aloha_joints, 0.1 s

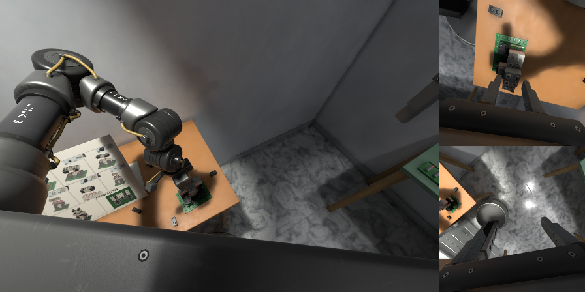R joints 159 47 -128 126 -81 44 147, 371 -350 521, 0 0 -100, 18 -98 0, 110. L joints 85 23 -114 134 -69 -28 144, 350 151 148, 9 -11 -99, 80 60 0, 40. Torso joints 835. Camera 120 8 738, 55 6 -83, 10 -99 0
[1.482, 0.407, -1.984, 2.342, -1.209, -0.486, 2.508, 0.37, 2.772, 0.827, -2.228, 2.202, -1.411, 0.773, 2.565, 1.00, 0.835]

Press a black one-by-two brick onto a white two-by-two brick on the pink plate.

[1.547, 0.383, -1.977, 2.280, -1.165, -0.371, 2.314, 0.37, 2.771, 0.826, -2.228, 2.202, -1.409, 0.772, 2.566, 1.00, 0.836]
